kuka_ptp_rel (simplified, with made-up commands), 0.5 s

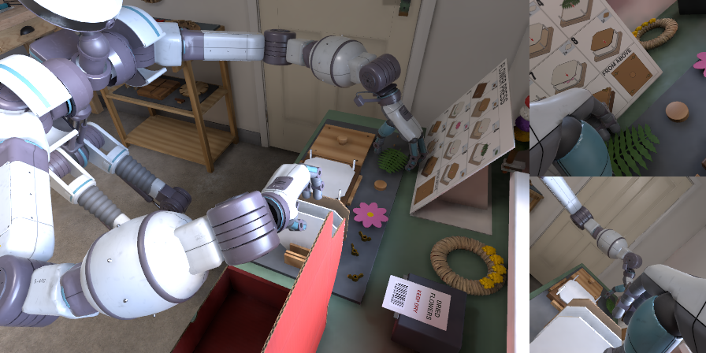R joints 104 44 -48 84 119 -73 -64, 829 -153 203, 19 42 -89, -9 91 41, 46, tips 21 25 153, 30 91 155, 6 92 154. L joints 110 44 -67 78 67 -68 18, 937 284 36, -9 2 -100, -97 23 9, 81, tips 21 -7 153, 30 -109 155, 6 -107 155. Torso joints 277. Base. Camera 1015 -611 740, -38 64 -67, 89 45 -7

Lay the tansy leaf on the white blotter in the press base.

R: PTP_REL {A1 -0.10, A2 0.01, A3 -0.01, A4 0.04, A5 -0.01, A6 0.05, A7 -0.04}
R: GRIP(46.6)
L: PTP_REL {A1 3.58, A2 0.82, A3 0.61, A4 4.30, A5 0.30, A6 -4.74, A7 4.02}
L: GRIP(76.8)
SET_torso({t1 1.0})
